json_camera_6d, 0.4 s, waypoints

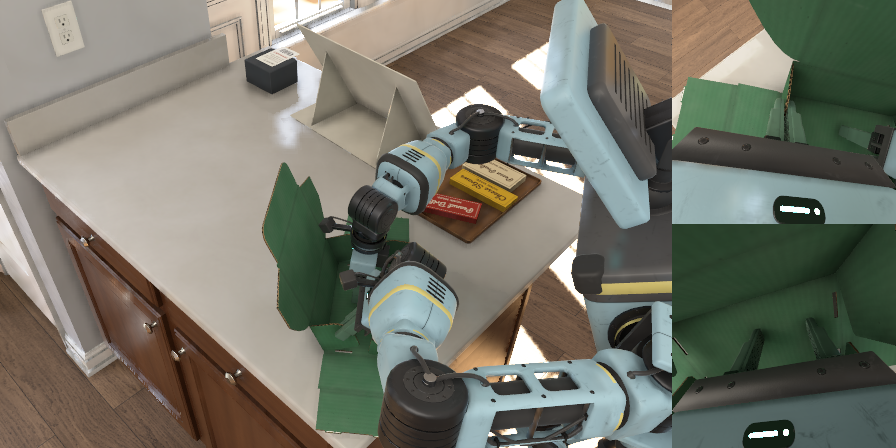R 48 126 1295, -10 73 67, 16 -65 74, 59. L 13 193 1142, -57 57 60, 12 -66 74, 3. Base. Camera 969, 0 -75 -66
{"right": {"position": [0.048, 0.126, 1.295], "rotation": [-0.982, -0.180, 0.056, 0.162, -0.655, 0.738], "gripper": 0.059}, "left": {"position": [0.013, 0.193, 1.142], "rotation": [-0.815, -0.493, -0.304, 0.121, -0.658, 0.743], "gripper": 0.003}, "base": [0.000, 0.000, 0.000]}

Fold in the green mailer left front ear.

{"right": {"position": [0.047, 0.137, 1.306], "rotation": [-0.980, -0.186, 0.067, 0.174, -0.652, 0.738], "gripper": 0.060}, "left": {"position": [0.026, 0.202, 1.149], "rotation": [-0.784, -0.526, -0.331, 0.130, -0.659, 0.741], "gripper": 0.004}, "base": [0.000, 0.000, 0.000]}
